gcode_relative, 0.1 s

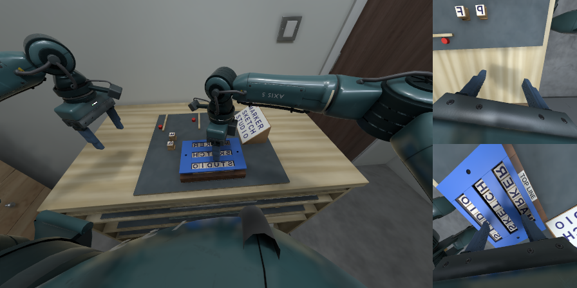R 421 74 89, 1 1 -100, 100 -6 1, 68. L 352 396 147, 1 0 -100, -100 -3 -1, 78. Base. Head 12 46. Camera 108 17 434, 68 15 -72, 21 -98 0

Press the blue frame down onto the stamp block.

T1 G91 G1 X3.6 Y-12.3 Z0.4 A0.1 B-0.1 C-10.1 S49.9
T2 G91 G1 X2.2 Y-17.1 Z0.1 A-0.2 B0.2 C9.7 S58.3
